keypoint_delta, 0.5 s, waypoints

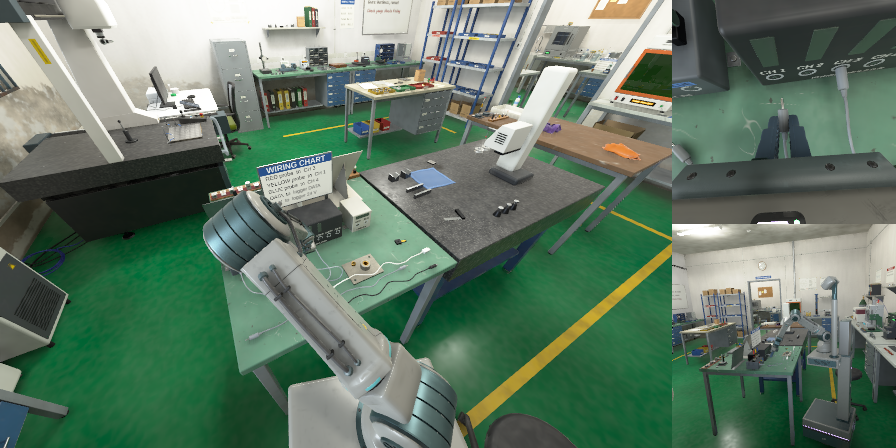R -147 692 581, -17 90 40, 91 -1 41, 11. Base. Head -10 42. Camera 748, 0 67 74, 100 0 0

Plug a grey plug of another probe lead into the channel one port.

R493505508504500501483500494 B500500500
